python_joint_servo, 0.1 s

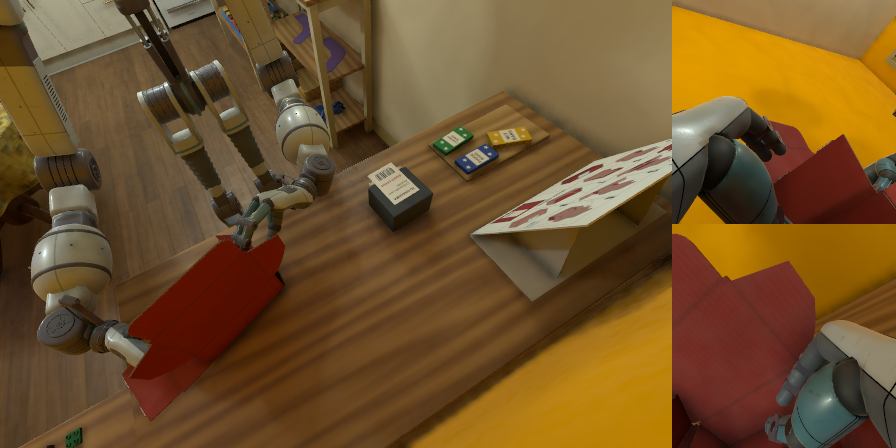R joints 14 19 4 81 95 -59 -6, 639 -209 64, -1 96 -29, 100 2 4, 4, tips 25 40 153, 25 75 154, 9 54 90. L joints 7 9 -12 96 121 -44 -105, 583 -24 132, 54 -77 -34, -19 28 -94, 97, tips 20 1 154, 29 -114 155, 6 -118 154. Torso joints 560. Base. Camera 952 35 688, -49 18 -85, 50 86 -11
right.servo_j([0.251, 0.330, 0.069, 1.422, 1.658, -1.036, -0.110])
right.gripper.move(0.004)
right.move_thumb(0.025, 0.040, 0.153)
right.move_index(0.025, 0.075, 0.154)
right.move_middle(0.009, 0.054, 0.090)
left.servo_j([0.114, 0.164, -0.207, 1.682, 2.108, -0.773, -1.831])
left.gripper.move(0.097)
left.move_thumb(0.020, 0.001, 0.154)
left.move_index(0.029, -0.114, 0.155)
left.move_middle(0.006, -0.118, 0.154)
torso.move(0.560)
base.move(0.000, 0.000, 0.000)

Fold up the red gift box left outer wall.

right.servo_j([0.252, 0.314, 0.079, 1.386, 1.683, -1.044, -0.134])
right.gripper.move(0.007)
right.move_thumb(0.021, 0.038, 0.153)
right.move_index(0.023, 0.078, 0.154)
right.move_middle(0.009, 0.054, 0.091)
left.servo_j([0.121, 0.173, -0.219, 1.663, 2.148, -0.772, -1.866])
left.gripper.move(0.088)
left.move_thumb(0.021, -0.006, 0.155)
left.move_index(0.029, -0.111, 0.155)
left.move_middle(0.006, -0.115, 0.154)
